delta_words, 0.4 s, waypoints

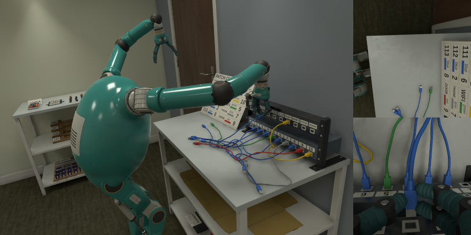R 367 453 1132, 5 99 10, -43 -7 90, 7, tips 0 -14 144, 12 11 146, -12 10 146. L -90 179 1603, 12 98 14, 94 -15 30, 126, tips 0 75 145, 12 -74 147, -12 -74 147. Base. Camera 1413, -4 35 94, 99 11 0

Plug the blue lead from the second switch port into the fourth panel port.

R right 12 up 1 away 4 tipright 1 close 7t500530482i500477488m500475487 L right 0 B500500500
